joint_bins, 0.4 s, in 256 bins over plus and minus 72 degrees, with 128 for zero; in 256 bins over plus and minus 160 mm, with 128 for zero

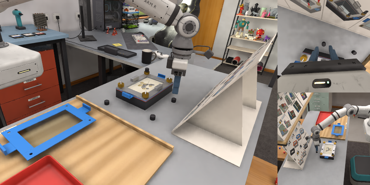R joints -31 66 48 0 65 14, 689 377 59, 0 0 -100, 29 -96 0, 34. Torso joints 569. Base. Camera 881 -238 369, -44 77 -47, 85 52 6

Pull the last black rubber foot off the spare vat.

123 114 144 128 126 133 80 128 128 128 128
